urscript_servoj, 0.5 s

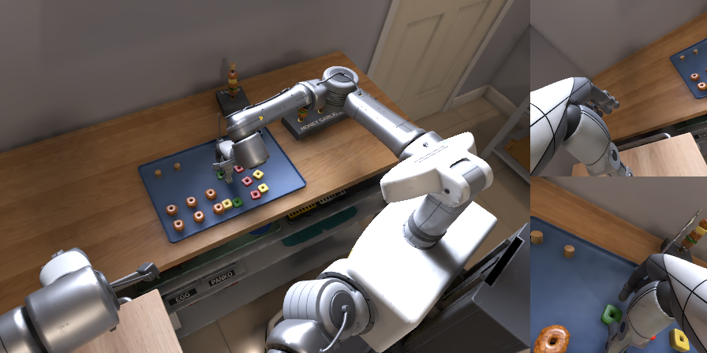R joints 83 28 -68 100 -131 98 -72, 592 50 25, 6 14 -99, 92 -38 0, 20, tips 16 25 122, 17 76 124, 7 47 80, -11 43 71. L joints 124 128 -86 108 -75 90 -172, 359 505 324, 0 0 -100, -100 0 0, 104, tips 9 10 133, 25 -112 135, 6 -113 135, -11 -113 131. Torso joints 554. Camera 33 485 967, 39 -45 -80, -69 -72 6
servoj([1.4499, 0.4968, -1.1852, 1.7427, -2.2797, 1.7112, -1.2570]) # right
rq_move(206) # right
set_thumb([0.016, 0.025, 0.122]) # right
set_index([0.017, 0.076, 0.124]) # right
set_middle([0.007, 0.047, 0.080]) # right
set_ring([-0.011, 0.043, 0.071]) # right
servoj([2.1587, 2.2396, -1.4932, 1.8926, -1.3054, 1.5749, -3.0039]) # left
rq_move(0) # left
set_thumb([0.009, 0.010, 0.133]) # left
set_index([0.025, -0.112, 0.135]) # left
set_middle([0.006, -0.113, 0.135]) # left
set_ring([-0.011, -0.113, 0.131]) # left
set_torso([0.554])

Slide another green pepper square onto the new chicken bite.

servoj([1.4276, 0.4852, -1.2109, 1.7354, -2.3110, 1.6862, -1.2456]) # right
rq_move(205) # right
servoj([2.1585, 2.2387, -1.4940, 1.8920, -1.3056, 1.5743, -3.0040]) # left
